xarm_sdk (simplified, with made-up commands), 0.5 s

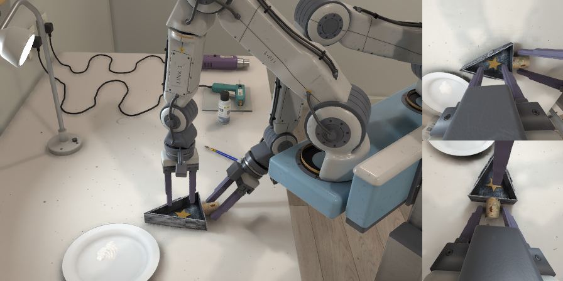R 525 273 19, 29 57 -77, 89 -45 0, 46. L 565 344 60, 1 0 -100, -47 -88 -1, 43. Camera -142 832 824, 64 -52 -57, -63 -78 1
right.set_servo_cartesian([525.4, 273.3, 19.4, 179.9, -40.0, 63.3])
right.set_gripper_position(491)
left.set_servo_cartesian([564.5, 344.4, 59.8, -179.5, -0.4, -28.0])
left.set_gripper_position(454)

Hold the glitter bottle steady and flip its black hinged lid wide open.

right.set_servo_cartesian([537.9, 239.4, 76.3, 179.8, -40.5, 59.5])
left.set_servo_cartesian([653.4, 269.7, 93.6, -186.5, -4.5, -43.5])
